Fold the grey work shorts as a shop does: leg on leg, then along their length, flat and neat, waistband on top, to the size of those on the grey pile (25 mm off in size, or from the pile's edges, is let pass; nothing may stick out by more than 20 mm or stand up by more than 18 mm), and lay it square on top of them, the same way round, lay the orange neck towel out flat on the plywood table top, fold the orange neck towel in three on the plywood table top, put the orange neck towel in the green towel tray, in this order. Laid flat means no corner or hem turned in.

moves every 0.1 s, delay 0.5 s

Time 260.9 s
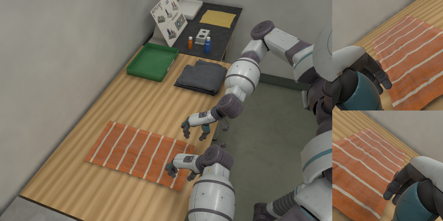C544 R535762470492600502404492526045t521525653i530590655m506591654e622679559 L517762416492600503592509463046t521475653i530409654m506409655e528716289

R495523496 L496523504e503506503
R496524496 L497523504
R496522497 L497522503500500500500
R498520498 L499520502
R499517499 L500517501
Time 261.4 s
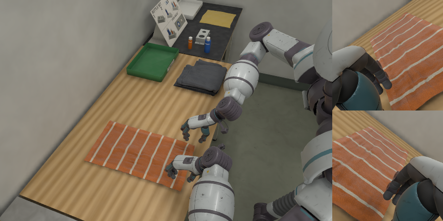C544 R535766470492600502404492526045t521525653i530590655m506591654e620680559 L517766417492600503592508462046t521475653i530409654m506409655e529717289

R500514500 L500513500
R500512500 L499511500e502501500
R500509499 L500509499e501500500
R500506500 L500506500
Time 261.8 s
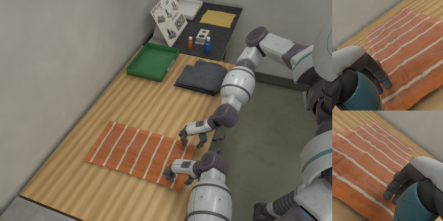C544 R533777468492600502404492526045t521525653i530590655m506591654e616686556 L515777418493600503592508463046t521475653i530409654m506409655e531721291

hold
L500503500
hold
hold
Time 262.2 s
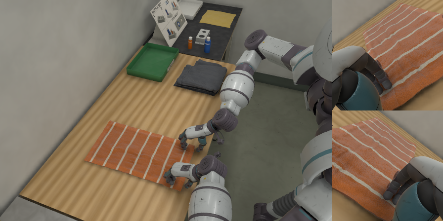C544 R533782468492600502404492525045t521525653i530590655m506591654e616689555 L515781418492600503592508463046t521475653i530409654m506409655e532722291

R498504501t501502501i500496500m500497500 L498503501t500497500i500503500m500504500
R496504502t501504500i500494500m500495500 L496503501t500496500i500504500m500505500
R495504502t501504500m500495500e495500499 L495503502i500504500m500505500
R494504502t501506500i500494500m500495500 L494503502t501495500i500504500m500505500
R493504502i500494500m500495500 L494503502i500504500m500505500
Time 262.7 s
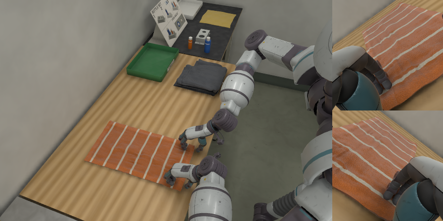C544 R533782468493600502404493525044t521526653i530590655m506591654e616688555 L516782418493600503592508462045t521474653i530409654m506409655e532722291

R494504503i500494500m500495500 L493503502t501495500i500504500m500505500
R494505503t501507500i500494500m500495500 L494503502t501495500i500504500m500505500
R494505503t501508500i500494500m500495500 L494503502t500494500i500504500m500505500
R494505503i500494500m500495500 L494503502t500494500i500504500m500505500
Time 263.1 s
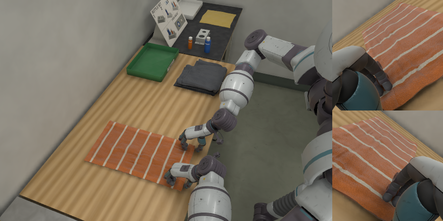C544 R532782468493600502404493525039t521526653i530585655m506586654e615688555 L515782419493600503592507462040t520474653i530413654m506414655e532722291

R494505503t500510499i500494500m500495500 L494503502t500493500i500504500m500505500
Rt500510499i500494500m500495500 L495503501t500493500i500505500m500505500
Rt500510499i500493500m500495500 Lt500493499i500505500m500505500
Ri500493499m500495500 L497503500t500492499i500505500m500505500
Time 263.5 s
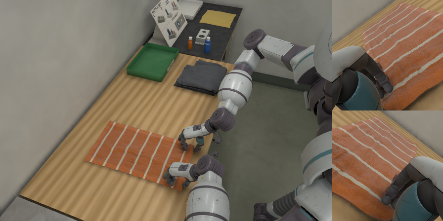C544 R530782468493600501404493525031t521527654i530577655m506580654e614688555 L513782419493600503592507462032t521471653i530418654m506420655e531722292

Rt500508499i500492499m500495500 Lt500493500i500505500m500506500
Rt500508500i500494499m500495500 Lt500494500i500505500m500506500
Rm500495500 Lt500494500i500505500m500506500
Rt501508499i500497499m500494499 Lt500493500i500505500m500506500
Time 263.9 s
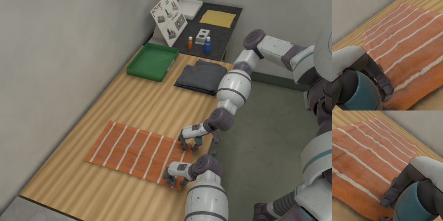C544 R529782469493600501404493525017t521534654i530569655m506573655e613688555 L512782420493600503592507462019t521466654i530425655m506427655e531722292

Rt501510499m500494500 Lt500493500i500506500m500506500
Rt500510499 Lt500492499i500506499m500501499
Rt501510498i500496499m500498499 Lt500496499i500507499
Rt502519494i499489496m501495497 Lt501487496i500507497m500506497
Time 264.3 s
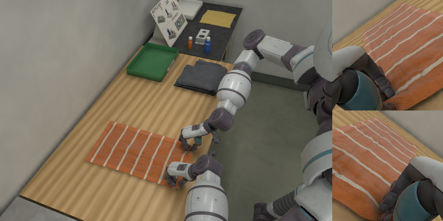C544 R529782469493600502404493525006t521538654i530563655m506567655e613688555 L512782420493600503592508462008t521460654i530430655m506433655e531722292

Rt503527490i499483493m501492495 Lt502479493i499512495m501509497
Rt503529489i499482492m501491495 Lt503471489i499517492m501512495
Lt503469489i499516493
R499504501i496484493
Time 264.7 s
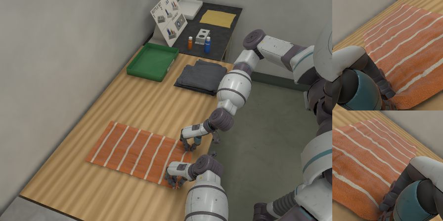C544 R529782469493600502404492525001t521541655i530563655m506563656e613688555 L512782420492600503592508462002t521457655i530434655m506435655e531722292

hold
hold
hold
hold
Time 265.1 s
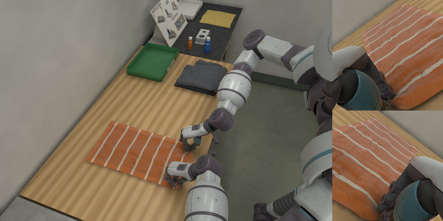C544 R529782469492600502404492525000t521543654i533561654m506562654e613688555 L512782420492600503592508462000t522458655i531437655m506438655e531722292

hold
R497498502 L497497501
R495492503 L494491502
R492487504 L492486503e492492502
R492484503 L492483503e491490503
R493483503 L494484502
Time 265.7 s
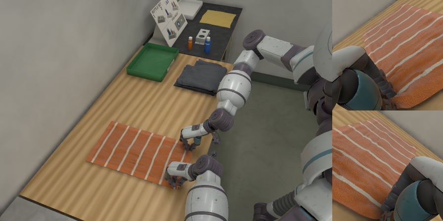C544 R529782469492600502404492525000t519543654i526563655m506562654e613688555 L512782420492600503592508462000t522456654i531434656m505438655e531722292

R494485502 L494486502
L497492501
R499497500
hold
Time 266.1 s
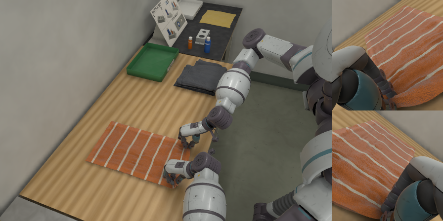C544 R526778470492600502404492526000t519543654i526563655m506562654e613687555 L509778421492600503592508463000t522455654i531434656m505438655e530720293

R500500500
hold
hold
R500501500
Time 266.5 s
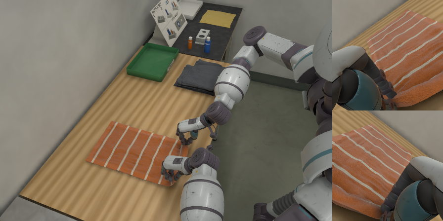C544 R524773471492600502404492525000t519543654i526563655m506562654e613684556 L507773421493600503592508463000t522455654i531434656m505438655e527718293

R500502500 L500501500
hold
R501501500
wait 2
R497496501500500499500 L498497501500500499500
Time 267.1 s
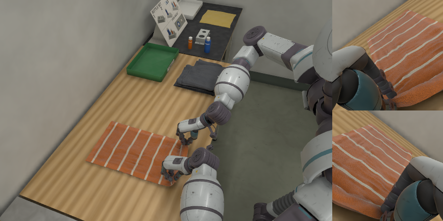C544 R524773471492600502404492526000t519543654i526563655m506562654e613684556 L507773421493600503592508463000t522455654i531434656m505438655e527718293

R494492502 L495493502
R491489503499500498500e495490501 L492489503499500498500
R491490504499500497500 L491489503
R489488505 L489488504499500498500
R489489504499500497500 L488489504499500497500
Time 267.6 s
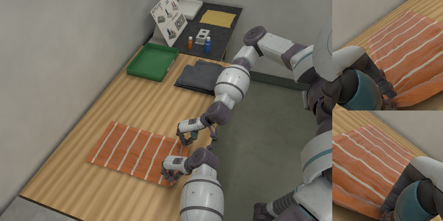C544 R524773471493600502404492525000t519543654i526563655m506562654e613684556 L507773421493600503592508463000t522455654i531434656m505438655e527718293

R487487505499500497500 L487487505499500497500
R486487505499500497500 L485487505499500497500e489489507
R484488506499500497500 L484489506498500497500e488489508
R483488507499500496500 L482488506498500496500e488489509
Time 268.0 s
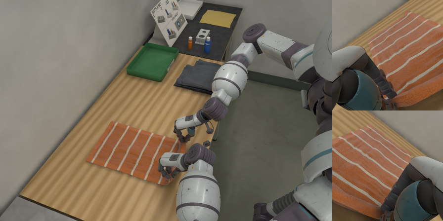C544 R521769472495600501403495526000t519543654i526563655m506562654e611680557 L504768423495600502593505463000t522455654i531434656m505438655e525715295

R480488507499500495500 L481488507498500495500e489490510
R479489508499500494500 L479488508498500495500e489489511
R477489508499500494500 L478489509498500495500e489489513
R477490508498500494500 L476490508498500495500
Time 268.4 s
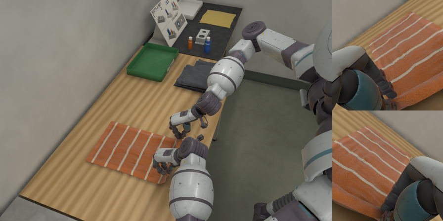C544 R516764474499600500403499526000t519543654i526563655m506562654e610678557 L499764424499600500593501463000t522456654i531434656m505438655e522712297

R477494508498500494500 L477495508498500494500
R476497509498500494500 L476497509498500494500
R476502509499500494500e481495494 L476501509498500494500
R476506508499500494500 L477506509498500494500
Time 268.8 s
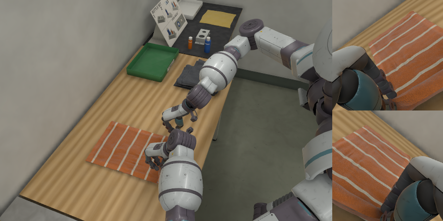C544 R507759477507600498404508526000t519543654i526562655m506562654e604674556 L490758428507600497593493463000t522456654i531435656m505438655e516707303

R477509509499500494500 L476510508497500494500
R477511508498500494500 L477511508498500495500
R478513508498500494500 L478512508498500495500e494497517
R479514508499500495500 L479514508498500495500
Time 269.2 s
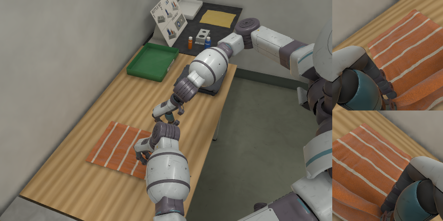C544 R499757480515599496405516525000t519543654i526562655m506562654e599672554 L482757431515599494592484463000t522456654i531435656m505438655e513705307

R481513507499500495500 L480513507498500495500
R482512507499500495500 L481512507498500496500
R483512506499500496500e483502490 L483511506498500496500
R484513506499500496500i503482493 L485512506499500496500
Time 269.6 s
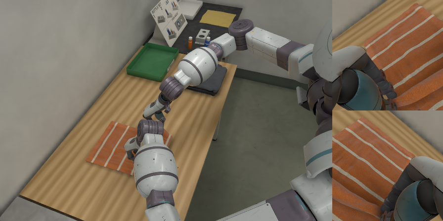C544 R489762484525596493407526525000t519543654i526562655m506562654e589673550 L472761434524597490590474464000t522456654i531435656m505438655e510704317

R486512505499501496500 L485513505499500497500
R487512504499501496500 L487513505499500497500
R488511504499500497500t505528490 L488511504498500497500
R489511504499500497500 L490510504499500497500
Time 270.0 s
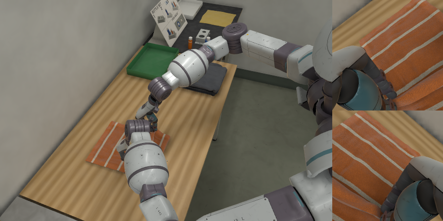C544 R482766486532594492409533524000t519543654i526562655m506562654e583674547 L465766437530594488588467465000t522456654i531435656m505438655e508703323

R491510504 L491510504499500498500
R493509503500500498500 L492509502499500498500
R495505501 L496505502
hold
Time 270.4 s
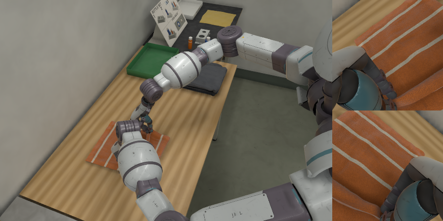C544 R476772488538592490411539524000t519543654i526561654m506561654e576677542 L459771439536592485585461466000t522456654i531435655m505438655e508704331

hold
hold
L500500500
hold
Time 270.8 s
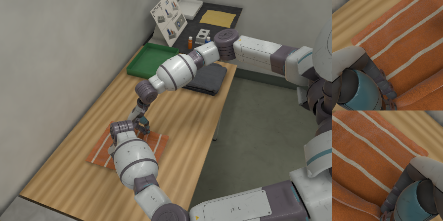C544 R473775489541591489412542523000t519543654i526561654m506561654e572679539 L456775440539591484584458466000t522456654i531435655m505438655e508704336

R500500501 L499500500
L499500500
hold
hold
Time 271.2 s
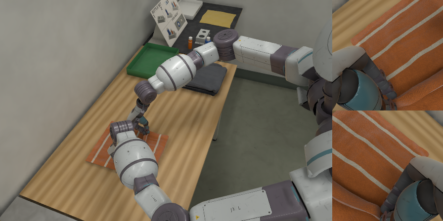C544 R473775489540591489412542524000t519543654i526561654m506561654e572679539 L456775440539591484584458466000t522456654i531435655m505438655e508704336

hold
R499500501m500493497 L499500501t502472490i498517493m501508496
R498499501t504515495i503495498m500504500 L498500501t501484494i498505497m500498499
R497499501t503492499i504518502m500517501 L497499501t499509499i499483501m500483501
Rt502476499i503535501m500532501 L497499501t499526499i499470500m500470500
R498500501t501470500i501534500 L498499501t499532500i499466500m501466500
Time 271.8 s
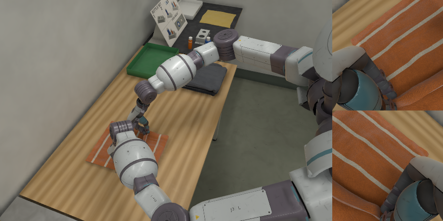C544 R473775489540591489412542524000t519543654i526561654m506561654e572679539 L456775440539591484584458466000t522456654i531435655m505438655e508704336

R498500501t500480500i500520498m500517499 L498500501t500520500i499480499m501478499
R497499501t500493500i500509499m500511500 L498499501i499493499
R497499500m500507500 L498499501m500498500
R498499500 L498499501
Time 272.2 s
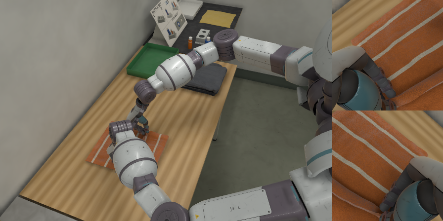C544 R472775490541591489412542524010t521541653i529569656m506572654e572679539 L455775440539591484584458466011t522458653i531426656m505427655e507704336

R498500501 L498500501
R498499501 L498500501
R497499501 L498499501
hold
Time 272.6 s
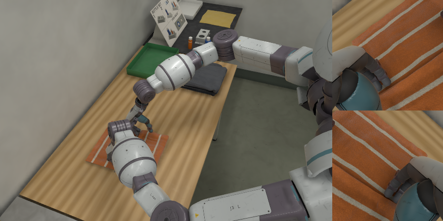C544 R471775490541591489412542524062t521516653i530599655m505598655e572679539 L454774441539591484584458466064t521484653i530400655m506400654e507704337

hold
hold
hold
hold
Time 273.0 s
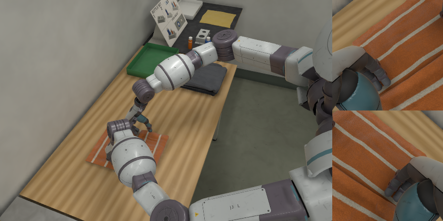C544 R470774490541591489412542524064t521516653i530600655m505600655e571679538 L453774441539591484584458466064t522484653i530400655m506400655e507704338

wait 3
R498495501500500501500t500505500i500496500m500496500 L497494501500500501500t500496500i500504500m500504500
R495489502501501503500t500507500i500495500m500495500e500492502 L495489502501500503500t500494500i500505500m500505500e496492498
R492485503501501504500i500495500m500495500 L492485503502500504500i500505500m500505500
R491485504501501504500t500504500i500495500m500495500 L491486503502499504500t500496500i500505500m500505500
R489489504501501505500t500501500i500498500m500499500 L489488504502499504500t500496500m500504500
R486490505502501506500t501508499i500494499m500497499 L487490506502500505500t500498499i500503499m500501499
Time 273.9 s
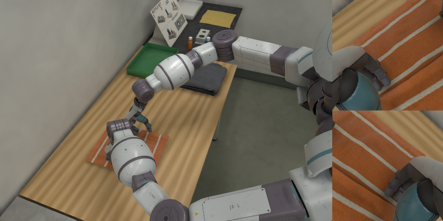C544 R470774490540591489412542524063t521516653i530600655m505600655e571679538 L453774441539591484584458466064t522484653i530400655m506400655e507704338

R485494507502501506500t500501500i500498500m500498500 L484494506502500506500t500491499i500507499m500503499
R483497508502501506500t500504500i500496500m500497500 L482498507502500506500t500501500i500501500m499500500
R479500509502500506500t500498500i500501500m500499500 L478500507503500507500t500496500i500502500m500502500
R476500510502500507500e493501495 L475500508503500507500t499503500i500497500m500500501
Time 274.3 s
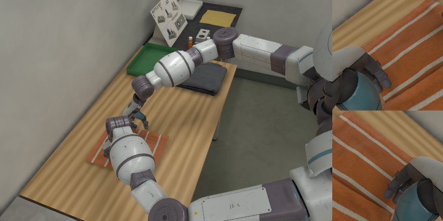C544 R466768492534593490410536526050t521523653i530593655m505593655e571676539 L449768443534593487587464466049t522478653i529408655m506407655e506700337

R473500511502500507500t500498500m500501500e492500494 L472500507503500507500
R472500513502500507500e492501493 L471500508503500507500
R472501513502500508500e492504492 L471501509503500508500
R473502512502500508500e492504493 L471501509503500508500
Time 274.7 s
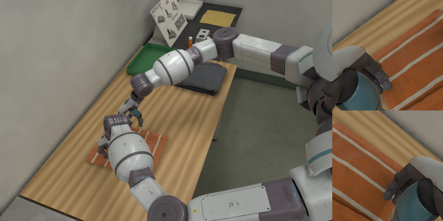C544 R460767495527596492408529527043t522527653i529589655m506591654e571676539 L442766445527596489589471465043t522474653i529411654m506409654e505700339

R474502511502500508500 L473502508503500507500
R476503511502500507500 L475503508503499507500
R476505510502500506500 L475506509502499506500e501497517
R476510509502500504500 L476510509501500504500e501496522
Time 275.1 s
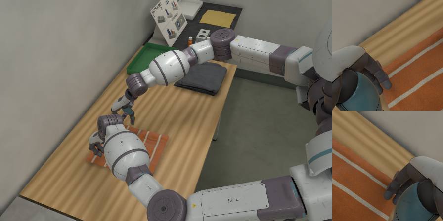C544 R448767500518598495406519528046t522525653i530591654m506591654e567676536 L430766448518598493591481464046t521476653i529409654m506409655e505699343

R478516508501500503500 L478516509501500503500e503500525
R481520507501500503500 L481519508501500503500e505503524
R486519506501500503500 L485518506501500504500
R491516504501500503500 L491516504
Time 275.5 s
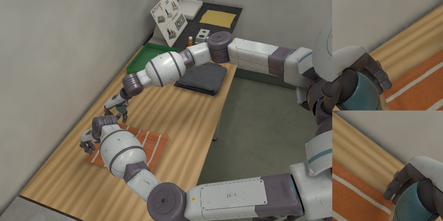C544 R436768505508600497404508528046t522525653i530591654m506591654e563679532 L418768452508600497593492464046t521476653i529409654m506409655e505698351

R497514501 L496515501501500502500
R499512500 L499512500
R499509501 L499510500
R499509500 L500510501
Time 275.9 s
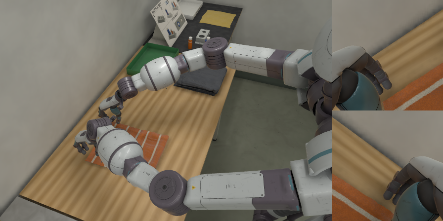C544 R427775508504600498404505528046t522525653i530591654m506591654e558683525 L409774456504600498593495463046t521476653i529409654m506409655e506698361

R500509500 L500509501
R500508500 L500507500
hold
hold
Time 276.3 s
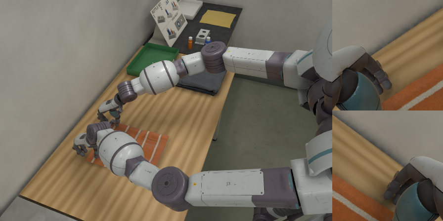C544 R426780509503600499404503528046t522525653i530591654m506591654e557686523 L408779456503600499593497463046t521476653i529409654m506409655e508700364

hold
hold
hold
hold
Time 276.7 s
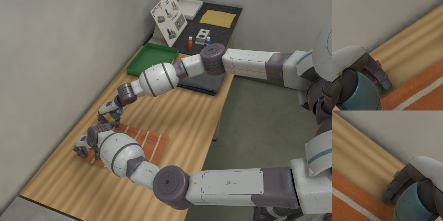C544 R426782509503600499404503528046t522524653i530591654m506591654e557687522 L408782456503600499593497463046t521476653i529409654m506409655e508701365

R500503500 L499502500
R500504500 L499503500t501500501
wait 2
Rt500500501 Lm500500499
hold
R501504500t500501500m500499500 L500502500t500497500m500502500
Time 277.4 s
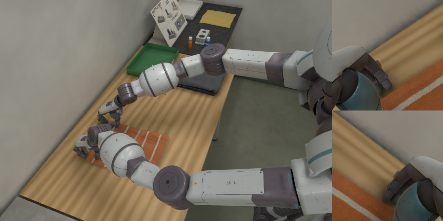C544 R426782509503600499404503528046t521525653i530591654m506591654e556688522 L408782456502600499593497463046t521476653i529409654m506409655e509701366

R502505500t500504500i500496500m500495500 L501502499t500494499i500504500m500504500
R503505499t500505500 L502502499m500504500
R504504499i500496500m500495500 L503502499t500495500i500504500m500505500
R504504499t500504500i500496500m500495500 L503502499i500504500m500504500
R504505500t501504500i500496500m500495500 L503502499t500497500i500504500m500504500
R504505500t501503500i500496500m500495500 L504502499t500496500i500504500m500505500
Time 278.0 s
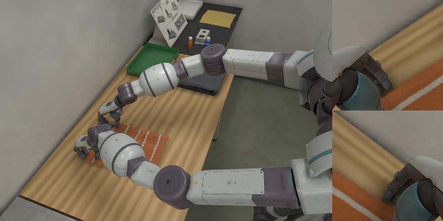C544 R427782508503600499404503528043t521526653i529590654m506590654e556688522 L409782456503600499593497463043t521474653i529410654m506411654e509701365

R504504499t501503500i500496500m500495500 L504502499t500496500i500504500
R504504499t500503500i500496500m500495500 L504502498i500504500m500505500
R504504499i500496500m500495500e503498503 L503502498t500497500i500504500m500505500
R504504500t501502501i500496500m500495500 L503502498t500497500i500504500m500505500
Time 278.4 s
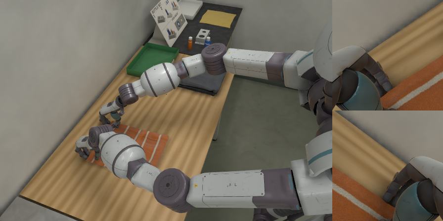C544 R428782508503600499404503528031t521532653i529585654m506583654e558688523 L410782455502600499593497463031t521468653i529416654m506416654e508702363

R503504500i500495500m500495500 L502502499t500498500i500504500m500505500
Rt500502501i500495500m500495500 Lt500497500i500504500m500505500
Rt500503500i500495500m500495500 Li500504500m500505500
Rt500503500i500495500m500495500 Lt500498500i500504500m500505500
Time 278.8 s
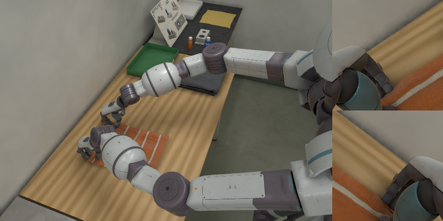C544 R430782507503600499404503528020t521538652i529580654m506577654e559687525 L412783455502600499593497463020t521462653i529420654m506422654e508703360

R500505500t500504500i500495500m500495500 Lt500497500i500504500m500505500
Ri500494500m500495500 Li500505500m500505500
Rt501500500i500494500m500494500 L499502501t500496500i500505500m500505500
Rt500499500i500493500m500494500 Lt500496500i500505500m500506500
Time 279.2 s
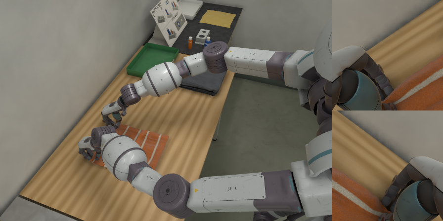C544 R430782507503600499404503528010t521542653i529575655m506571655e559687525 L412783454502600499593497463011t522459653i529425654m506429654e509703359

Ri500493499 Lt500495500i500505500m500506499
Rt501502500i500495499m500498499 Lt500499500i500506500
Rt501512497i500492497m501496498 Li500507499
Rt502521493i500486494m501493496 Lt501490497i500507497m500505497
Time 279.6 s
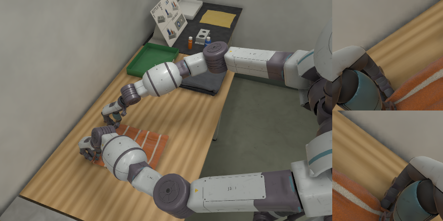C544 R431782507503600499404503528004t521543653i529570655m506565655e559687525 L413782454503600499593497463005t522458653i529430655m506433655e509703359

Rt503526491i499483493m501491496 Lt502479494i500511495m501507496
Lt503471490i499516493m501510495
R500504501m501493496
R502500501 L501498500
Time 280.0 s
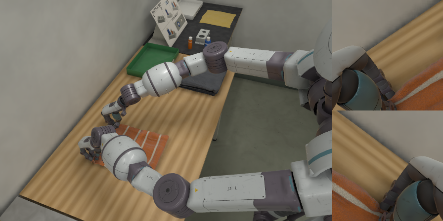C544 R430782507503600499404503528001t521542654i530565655m505561655e559687525 L412782455502600499593497463003t521459654i529434656m506437656e508703359

R504494500t503525491 L504493499
R506488499 L506486497
R508482497 L507482497i501516493e495493484
R509481497i500484493 L508481497
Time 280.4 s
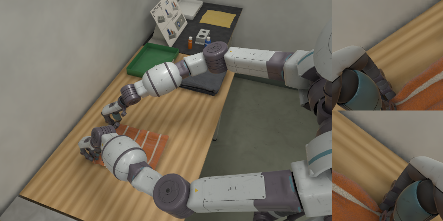C544 R430782507503600499404503528000t520544653i529563655m506559654e559687525 L412782454503600499593497463000t521457654i529435655m506437655e508703359

R508484497 L508485497
R505491499 L505491498
R501497499i498485493
L500500500
